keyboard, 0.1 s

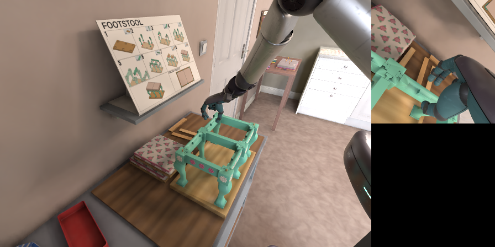R 123 434 704, 2 100 6, -85 -1 53, 38, tips 15 20 124, 23 73 125, 6 73 125, -10 40 66, -22 39 60. Base. Camera 659, 1 55 84, 100 -1 0

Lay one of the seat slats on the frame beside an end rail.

-
